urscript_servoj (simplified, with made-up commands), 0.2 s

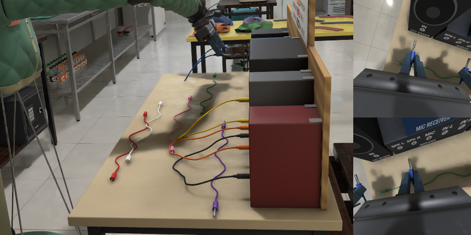R joints 94 -14 -106 71 -112 75 -85, 791 401 146, 49 -3 -87, -6 -100 0, 11. L joints 83 76 -93 106 66 -58 42, 791 558 145, 49 4 -87, 8 -100 0, 11. Torso joints 684. Base. Camera 947 -1604 567, -16 93 -32, 99 15 -7
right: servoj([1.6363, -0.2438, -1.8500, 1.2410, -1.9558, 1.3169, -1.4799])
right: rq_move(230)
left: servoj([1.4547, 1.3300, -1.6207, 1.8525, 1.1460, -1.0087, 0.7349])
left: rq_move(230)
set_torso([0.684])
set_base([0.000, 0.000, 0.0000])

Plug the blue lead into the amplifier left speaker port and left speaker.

right: servoj([1.5777, -0.2888, -1.8821, 1.1122, -1.9789, 1.2406, -1.5641])
right: rq_move(255)
left: servoj([1.4109, 1.2797, -1.6370, 1.7559, 1.1473, -0.9230, 0.6686])
left: rq_move(255)
set_base([0.000, 0.000, 0.0002])
